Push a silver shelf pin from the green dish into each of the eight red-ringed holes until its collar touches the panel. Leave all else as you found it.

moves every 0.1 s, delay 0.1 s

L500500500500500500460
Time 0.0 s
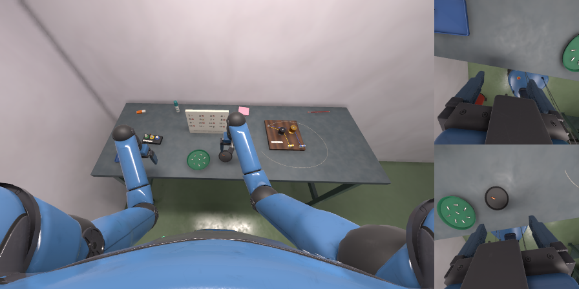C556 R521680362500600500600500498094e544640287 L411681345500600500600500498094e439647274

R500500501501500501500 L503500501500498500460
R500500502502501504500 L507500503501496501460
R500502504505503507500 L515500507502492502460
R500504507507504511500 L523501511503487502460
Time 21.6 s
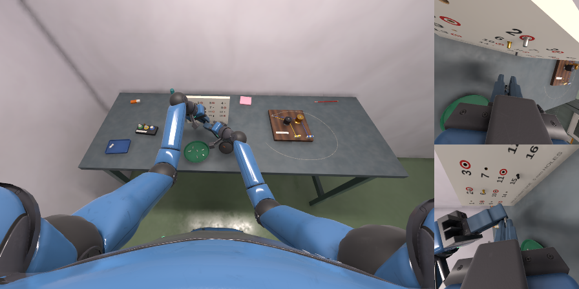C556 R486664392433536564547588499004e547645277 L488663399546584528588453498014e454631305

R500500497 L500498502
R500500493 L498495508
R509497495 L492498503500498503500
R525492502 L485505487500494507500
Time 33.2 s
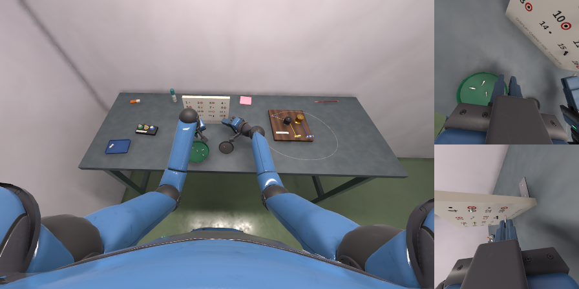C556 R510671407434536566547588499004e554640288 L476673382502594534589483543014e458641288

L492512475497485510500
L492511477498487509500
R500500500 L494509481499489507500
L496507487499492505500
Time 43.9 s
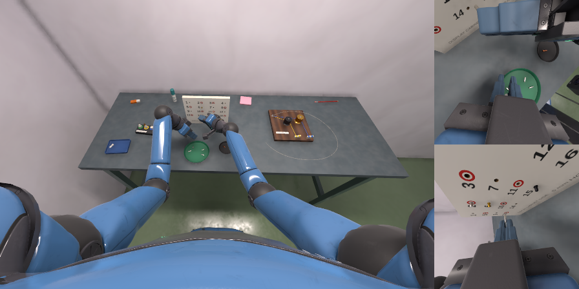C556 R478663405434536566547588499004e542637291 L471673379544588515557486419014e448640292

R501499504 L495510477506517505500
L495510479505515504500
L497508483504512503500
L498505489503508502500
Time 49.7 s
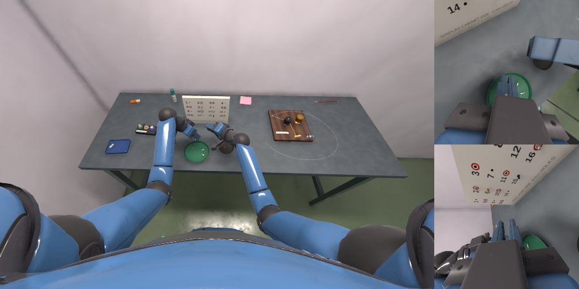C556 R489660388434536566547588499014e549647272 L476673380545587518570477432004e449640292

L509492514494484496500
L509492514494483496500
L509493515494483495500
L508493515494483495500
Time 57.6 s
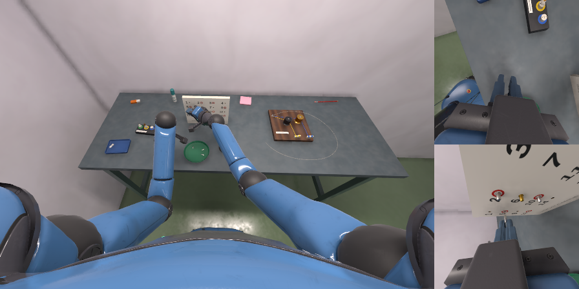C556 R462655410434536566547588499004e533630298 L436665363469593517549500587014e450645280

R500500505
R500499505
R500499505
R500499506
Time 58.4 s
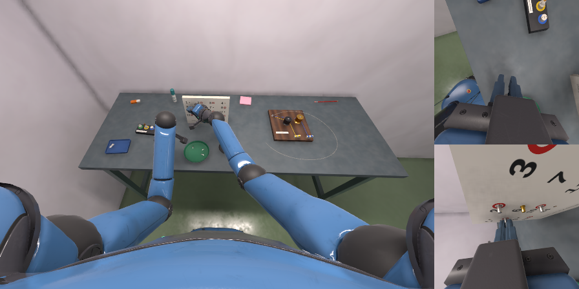C556 R462655414434536566547588499004e532627302 L436665363469593518549500587014e450645281

hold
R500499501
R500499500
R501500492 L500500500
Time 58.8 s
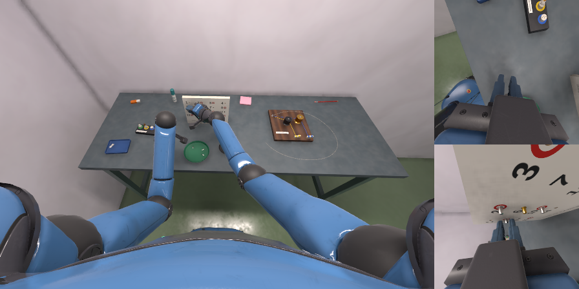C556 R462655414434536566547588499014e532627302 L436665363469593517549500587014e450645280

R504501484 L499500501
R517503476 L497499505
R532504472 L498498509
R543507473 L517497506
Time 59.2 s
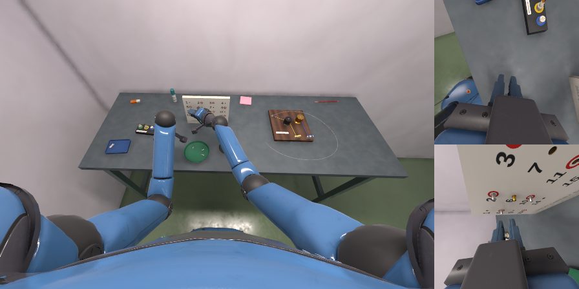C556 R468656406434536566547588499014e536633295 L435665364469593518549500587014e451645281

R547507476 L540497500
R550508477 L551497495
R550508478 L553500492
R550508478 L553507491
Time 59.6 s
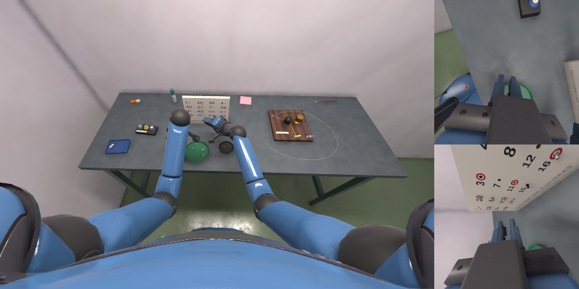C556 R488659395434536566547588499014e546643281 L452664364469593518549500587014e455644283

R548507479 L549514492500500500500
R544507481 L541522495
R539507483 L533527497
R531506487 L523524498
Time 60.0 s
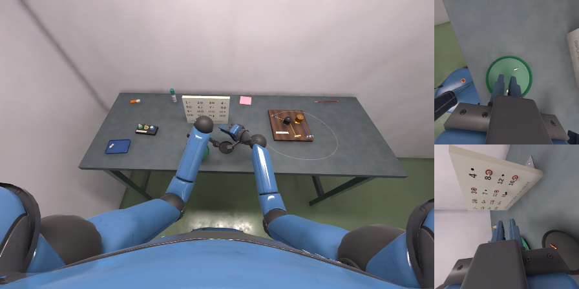C556 R509662386434536566547588499014e554648270 L472672362468593518549500587014e462644282

R522503491 L514518499
R512501495 L508511500
R506501498 L504505500
R502501499
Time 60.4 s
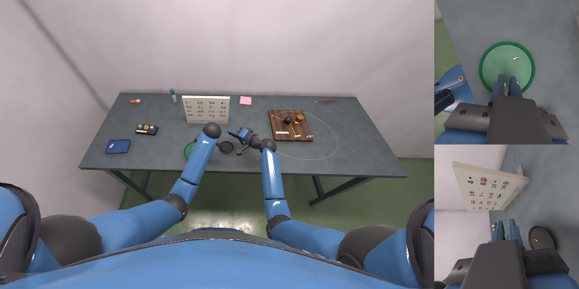C556 R517664383434536566547588499014e556649265 L478679361468593517549500587014e464644280

L500500500
R501500500
hold
hold
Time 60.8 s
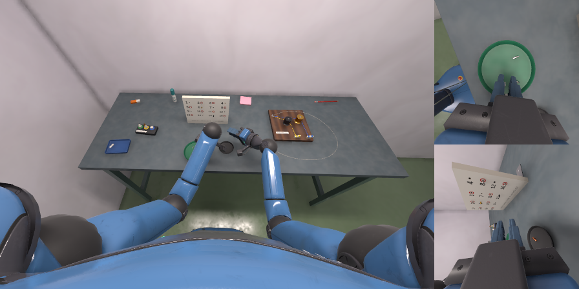C556 R518664383434536566547588499014e557649264 L479679361469593518549500587014e464644280

L500500500
L500501500
L500505499
L501509498
L501509499
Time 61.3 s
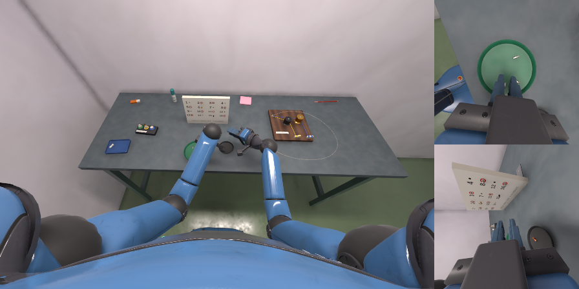C556 R518664383434536566547588499014e557649264 L479681361469593518549500587014e464644280

L500507500
L500504500500501500500
hold
hold
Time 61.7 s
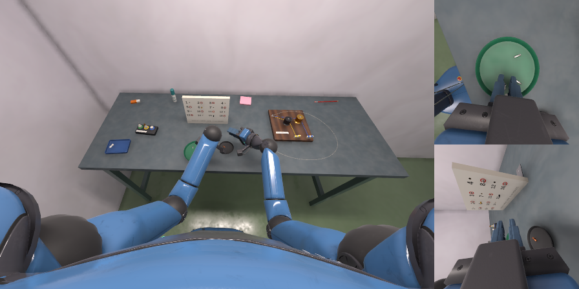C556 R518664383434536566547588499014e557649264 L479684361469593518550500587014e464644279

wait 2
L500502500
L500505500
L499504500
L500502500
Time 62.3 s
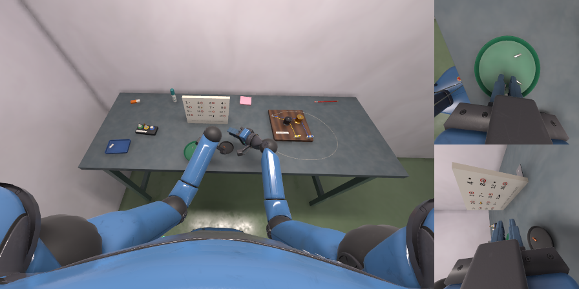C556 R518664383434536566547588499014e557649264 L479685361469593518550500587014e464644279

hold
hold
L500499500500500500486
hold
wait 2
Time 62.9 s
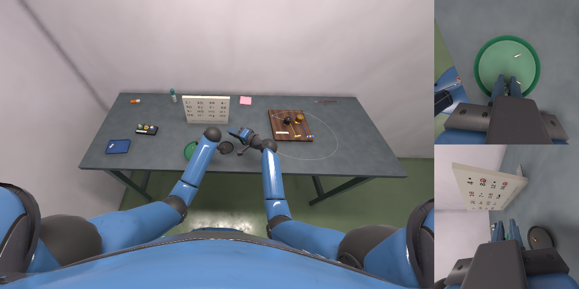C556 R518664383434536566547588499014e557649264 L479685361469593518550500587014e464644279

hold
hold
R499500500
R497499500 L500494500500501499500
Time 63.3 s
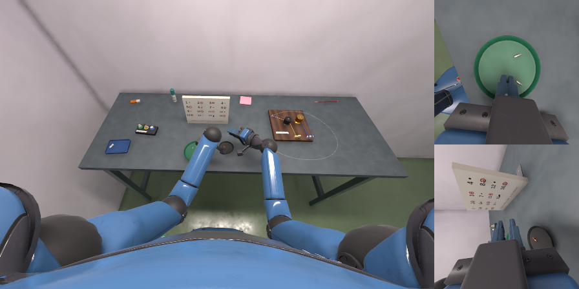C556 R518664383434536566547588499014e557649264 L479685361469593518550500587004e464644279

R494499501 L500488503501503498500
R493499501 L500484511502508496500
R492499501 L500483519502513495500
R490498502 L500485524503516493500
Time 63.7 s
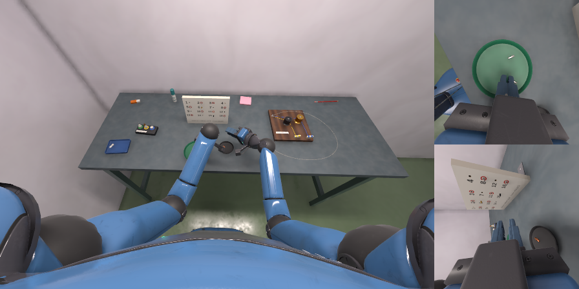C556 R515664383434536566547588499014e556649265 L479680364475594522557496582004e463644280

R488498502 L500488525503517492500
R484498502 L500490523503517492500
R482498503 L501491522503517493500
R481497503 L501491522504517493500
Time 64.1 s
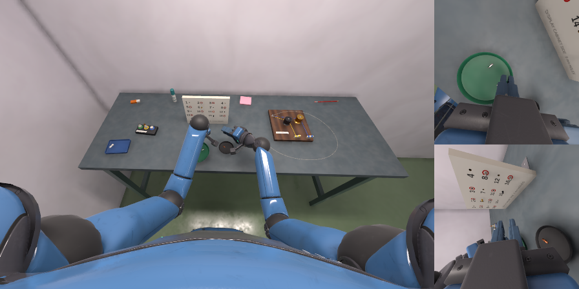C556 R509663384434536566547588499014e555649266 L479675375493595530575485564004e461643284

R481496503 L501492522503516492500
R480497503 L501492521503516492500
R480498503 L502492521503517492500
R481498504 L502492522503517492500
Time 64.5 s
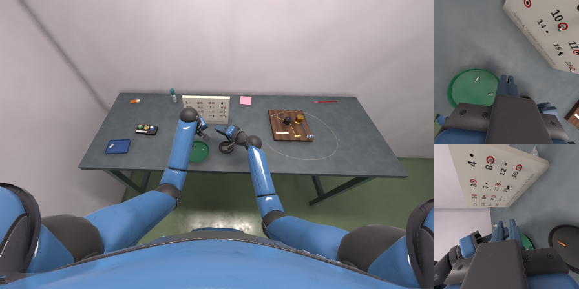C556 R500662386434536566547588499014e553648268 L479671385512593534587473542004e458641289

R481497503 L503491522503517492500
R483497502 L504490522503517492500
R487499502 L506489522503516493500
R491499502 L512488518503515493500
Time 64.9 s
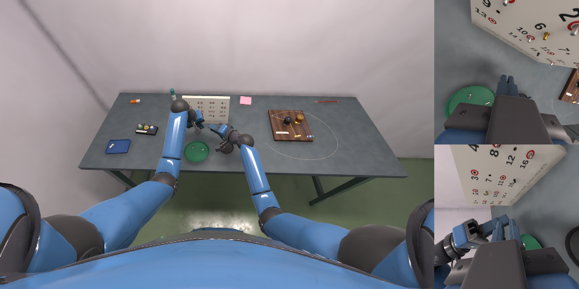C556 R493661387434536566547588499014e551648271 L481667395532589532591461517004e455636298

R494498501 L516488512503514493500
R495498500 L514491505502510495500
R495499500 L510495499501506498500
L506497498
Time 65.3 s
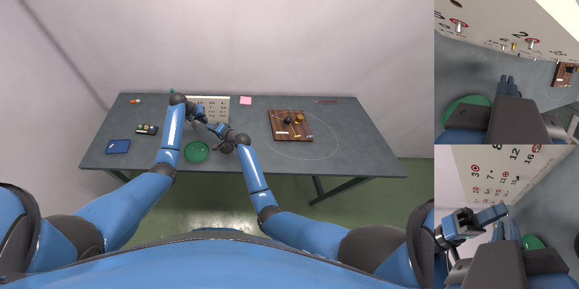C556 R490660388434536566547588499014e549647272 L487663399545585528589454499004e454631305

R499500500
hold
hold
hold
R498502502500501500500
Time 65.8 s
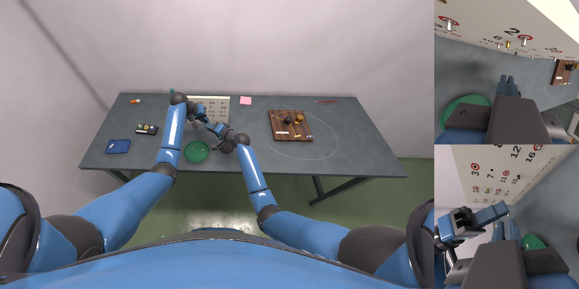C556 R489661388434536566547588499014e549647272 L488663399545585528588453498004e454631305

R495505506
R493506508500501500500
R493506508501501500500
R495505506
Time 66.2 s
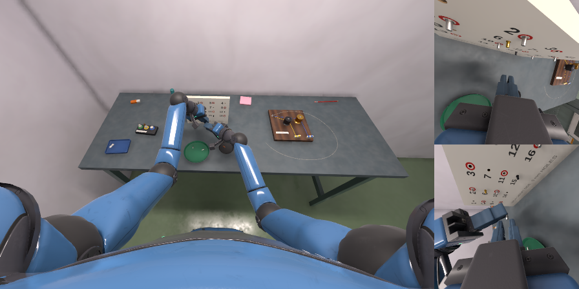C556 R487663391435536567547588499014e548646274 L488663399545585528588453498004e454631305

R497503503
hold
hold
R501499500500501500486
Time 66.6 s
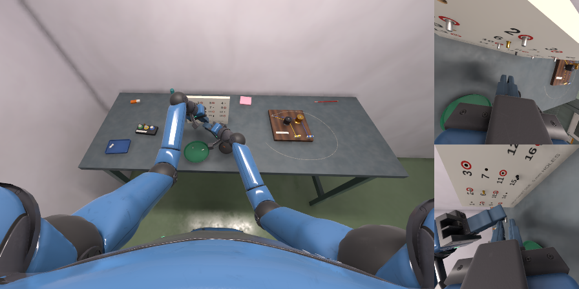C556 R486664392435535567547588499014e547646276 L488663399545585528588453498004e454631305

hold
hold
hold
hold
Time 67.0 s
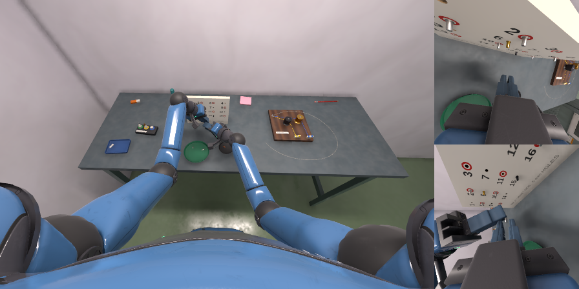C556 R486664392436535568547588499008e547646276 L488663399545585528588453498004e454631305

hold
hold
R499499500
hold
hold
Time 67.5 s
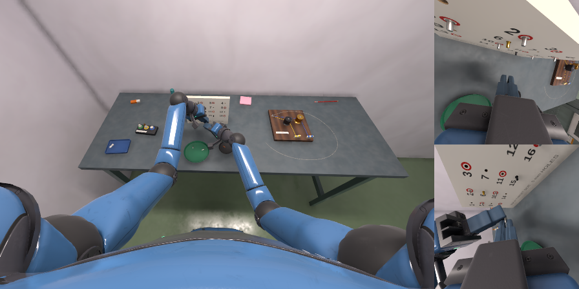C556 R486664392436536568547588498004e547646276 L488663399545585528588453498004e454631305

hold
L501500499500500499510
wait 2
L500500500
R500500497 L499498503
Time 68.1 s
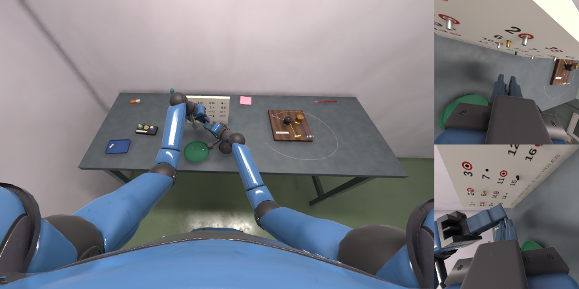C556 R486664392436535568547588499004e547646276 L488663399546584528588453498014e454631305

R500500493 L497495508
R509498492 L495496507502503501496
R524493494500499500500 L492500500505508503500
R527482503 L492505492507512505500
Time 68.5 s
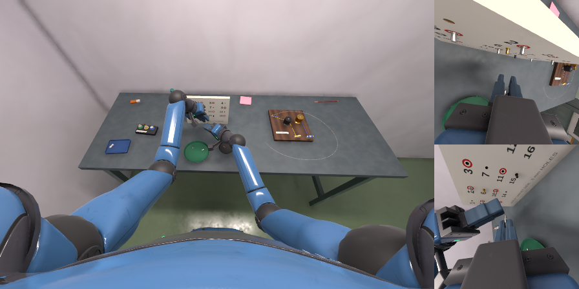C556 R487664390436535568547588499004e548647273 L487662401546584528588453496014e454629307

R515469518499499500500 L496508485508514505500
R504464528499499500500 L499510481508515505500
R499471532 L499511481508515505500
R499481529 L500511480508515505500
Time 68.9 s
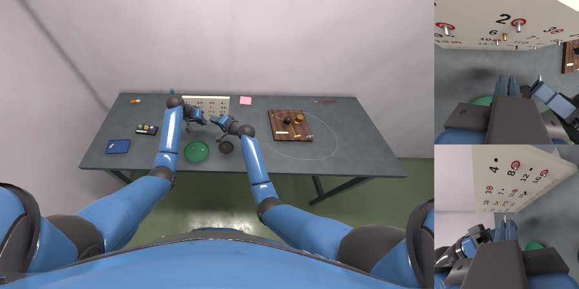C556 R494652396434536566547588499004e549644280 L484665396545584529588462472009e452634301

R500490523 L501511479508515505500
R501496515500500500500 L502510479508515505500
R501499508 L502510479508515505500
R501499504 L502510479508515505500
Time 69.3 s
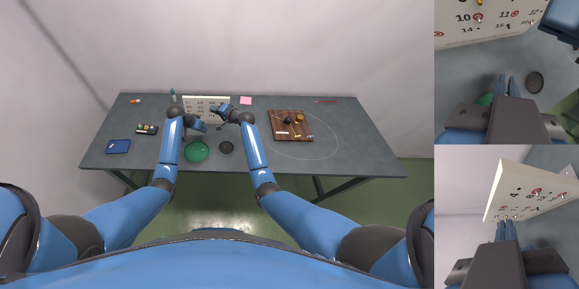C556 R494647407434536566547588499004e548639290 L485670386545584529581474448009e452640292

L502510479508515505500
L501511479508515504500
L501511479508515504500
L501510481508514505500
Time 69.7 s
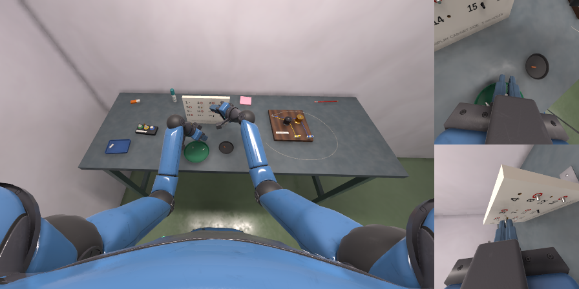C556 R494647408434536566547588499004e548638292 L486675377546584529568487428009e452644283

L501508484506511504500
L501506488504508503500
L500503493503505501500
L500502497501502500500
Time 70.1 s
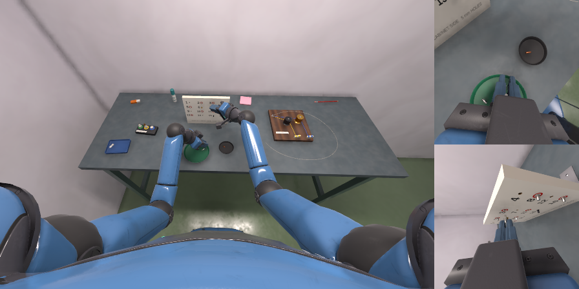C556 R494647408434536566547588499004e548638292 L486678370546584529555499416009e452647276

hold
hold
hold
R500500502 L500503500500499500500
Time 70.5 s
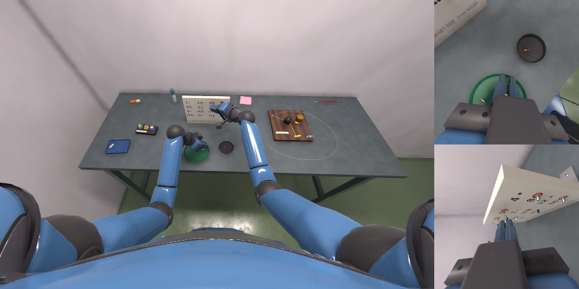C556 R494647408434536566547588499004e548638291 L486679369546584529553500415009e452647275

R499500504 L500507500500497500500
R499500505 L500508500500496500500
R500500504 L499507500500496500500
R501500504 L499506500
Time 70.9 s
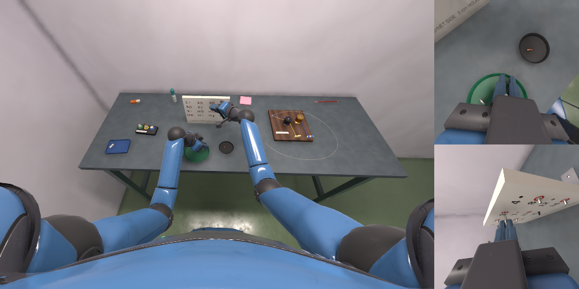C556 R494647410434536566547588499004e547637293 L486681370545584531557500418009e452648273

R501500505 L500503500500499500500
R500500505
R500499505
R500499506 L500500500
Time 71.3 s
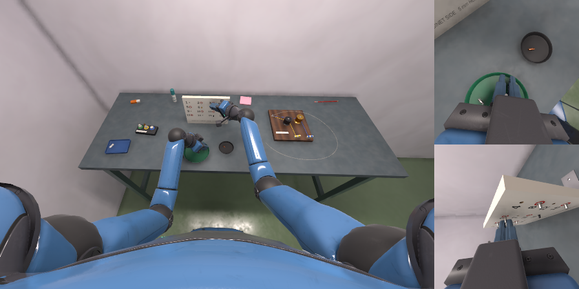C556 R494647412434536566547588499004e547636295 L486683370545584532558500419009e451648273

R500499507 L500501500
hold
hold
hold
hold
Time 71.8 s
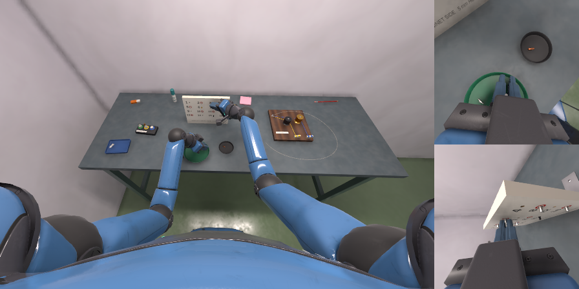C556 R494647413434536566547588499004e547635297 L486683370545584532558500419009e452648273

hold
L500500502
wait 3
R500499502500500500510 L500503501
L500505501
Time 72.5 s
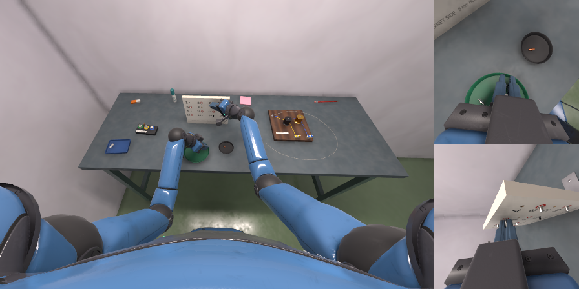C556 R494647413434536566547588499004e547635297 L486683370545584532558500419009e452648273

L500504501
L500503500
hold
L500500500
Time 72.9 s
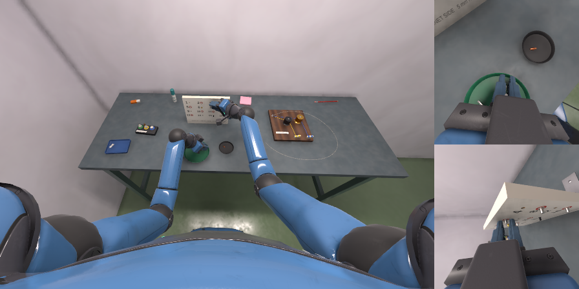C556 R494647413434536566547588499014e547635297 L486685370545584532558500419009e452648273

L500500500500499500491
hold
hold
hold
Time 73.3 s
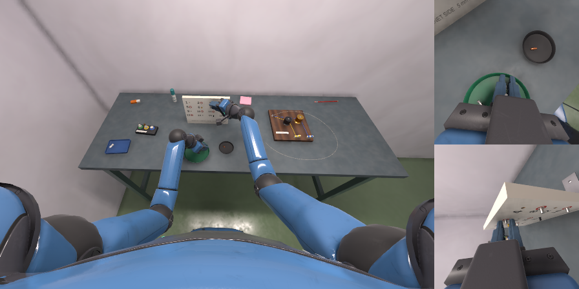C556 R494647413434536566547588499014e547635297 L486685370544584532559500419005e452648273

R500500499 L500499500
R499500495 L500494501500499500500
R500500491 L500488502499497499500
R501501487 L500484506496492497500
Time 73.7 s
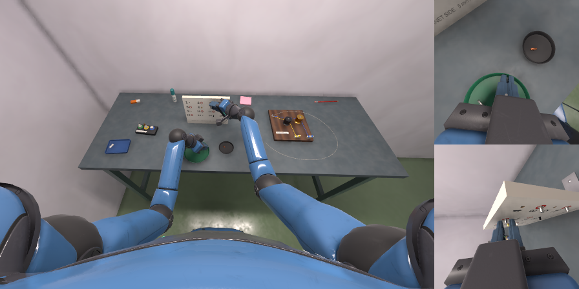C556 R494647412434536566547588499014e547635296 L486684370544584532560500420004e452648273

R501503483 L501482512494488495500
R501505478 L501483517494486494500
R502507475 L501486518493485493500
R503509472 L501488518493485493500
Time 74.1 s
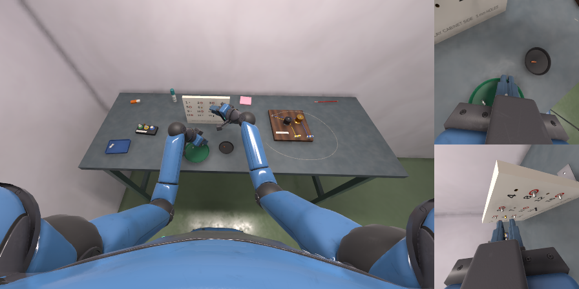C556 R495648405434536566547588499014e548640289 L486677375544583533572489431004e452646278

R504510471 L501489517493485494500
R505512470 L501489517494485494500
R504513470 L501490517494485494500
R503513471 L501490517493484493500
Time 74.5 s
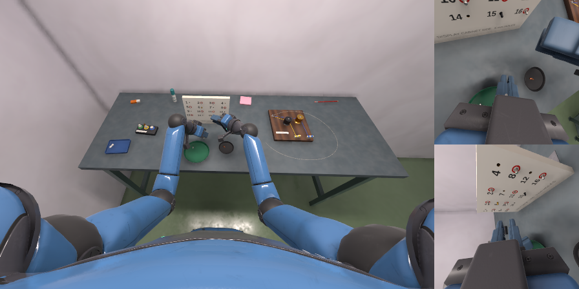C556 R497653392434536566547588499014e551646276 L487672383545582535584475451004e453643286

R501513475 L501490517493484493500
R493510488 L501490518493485494500
R486507503 L501490518493485494500
R485504509 L501490519494486494500
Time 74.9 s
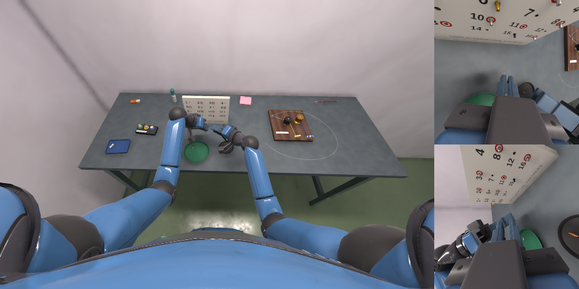C556 R496658383434536566547588499014e552649267 L487667391545582537589462476004e453639293

R487503508 L501490519495488495500
R492501506 L501491514496491496500
R496500503 L501494507498495498500
R498499501
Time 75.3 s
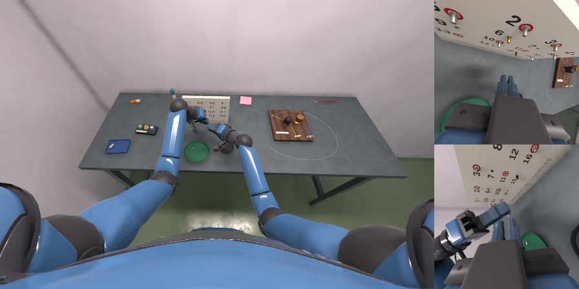C556 R491660386434536566547588499014e550648270 L488663399544581538589454496004e454635299

L500499500
hold
hold
R497503504500499500500
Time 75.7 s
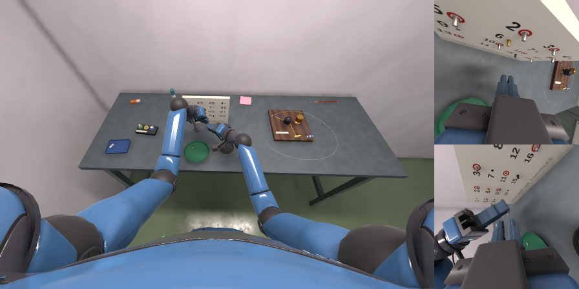C556 R490660386434536566547588499014e550647271 L488663399544581538588453498004e454635300

R493506507499498500500
R491507509498497500500
R491508510498497500500 L500499500
R493505508499498500500
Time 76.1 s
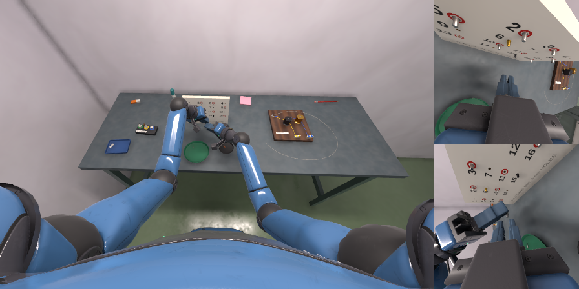C556 R488662389432537563547588499014e548646275 L488663399544581538588453497004e454635300

R496503503
R499501500500499500500
hold
hold
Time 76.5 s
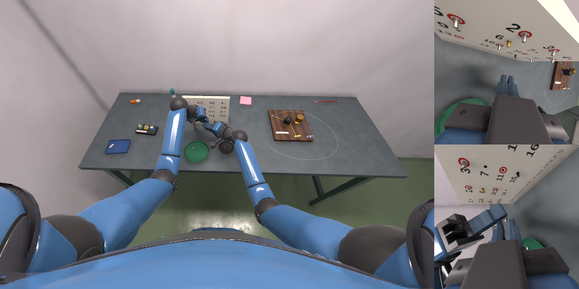C556 R486664391431538561547588499014e548645278 L488663399544581538588453497004e454635300

R500500500500500500486
hold
hold
hold
hold
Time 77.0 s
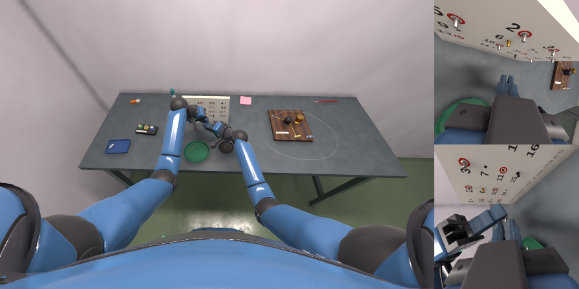C556 R486664391430538561547588499007e548645278 L488663399544581538588453497004e454635300

hold
hold
hold
L501501499500500500510
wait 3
